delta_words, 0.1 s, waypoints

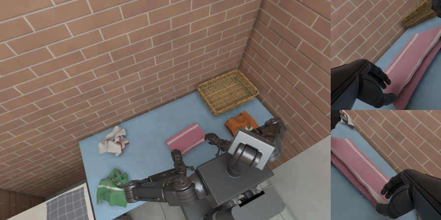R 207 1276 515, -22 94 26, -60 -34 72, 18, tips 12 24 104, 17 54 105, 3 55 105, -11 55 102, -23 57 92. L -6 1276 418, -6 94 34, 16 35 -92, 18, tips 13 -24 105, 17 -55 106, 3 -55 105, -10 -56 102, -23 -57 91. Base. Camera 1328, -6 85 52, 100 7 0

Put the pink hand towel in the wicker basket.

R left 11 down 7 away 13 tipnear 3 cw 1 tipright 2 open 22t500489500i500511500m500511500r500510500l500511500 L right 6 down 7 away 2 tipnear 4 ccw 7 tipright 1 open 22t500511500i500490500m500490500r500490500l500490500 B500500500
